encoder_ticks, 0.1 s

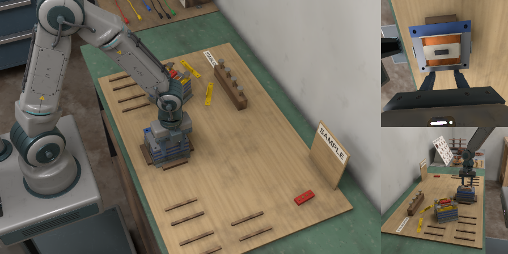R joints -15 17 -28 132 14 33 67, 413 -59 83, 0 0 -100, 100 0 0, 46. Torso joints 457. Base. Camera 144 -849 1138, 25 61 -76, 92 -39 -1
1874,2247,1734,3550,2213,2427,2808,46,457,0,0,2048

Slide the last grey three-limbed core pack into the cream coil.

1890,2245,1732,3557,2214,2422,2788,6,457,0,0,2048
